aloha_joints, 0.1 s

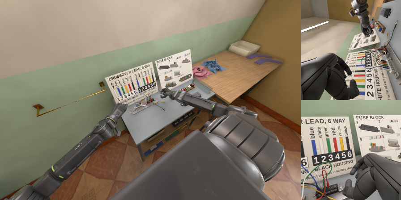R joints -5 59 -16 91 28 -14 86, 523 -417 111, 49 49 -72, 78 -62 11, 5, tips 15 27 90, 15 53 92, 5 36 62, -8 34 55, -18 33 50. L joints 41 22 -76 95 -17 -21 27, 525 -107 173, 72 -29 -63, -9 86 -50, 6, tips 15 -26 90, 15 -53 92, 5 -37 62, -8 -34 56, -18 -33 49. Torso joints 834. Base. Head -34 50. Camera 117 -45 700, 53 -36 -77, -56 -83 0
[0.723, 0.377, -1.322, 1.660, -0.300, -0.361, 0.474, 0.08, 0.015, -0.026, 0.090, 0.015, -0.053, 0.092, 0.005, -0.037, 0.062, -0.008, -0.034, 0.056, -0.018, -0.033, 0.049, -0.095, 1.029, -0.276, 1.582, 0.484, -0.240, 1.494, 0.06, 0.015, 0.027, 0.090, 0.015, 0.053, 0.092, 0.005, 0.036, 0.062, -0.008, 0.034, 0.055, -0.018, 0.033, 0.050, 0.834, 0.000, 0.000, 0.000, -0.594, 0.873]

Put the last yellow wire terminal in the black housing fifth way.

[0.726, 0.376, -1.323, 1.661, -0.298, -0.364, 0.474, 0.08, 0.015, -0.026, 0.091, 0.015, -0.053, 0.092, 0.005, -0.037, 0.062, -0.008, -0.034, 0.056, -0.018, -0.034, 0.049, -0.120, 1.021, -0.219, 1.711, 0.243, -0.570, 1.469, 0.07, 0.014, 0.027, 0.090, 0.014, 0.053, 0.092, 0.005, 0.036, 0.062, -0.009, 0.033, 0.055, -0.018, 0.033, 0.050, 0.833, 0.000, 0.000, 0.000, -0.592, 0.873]
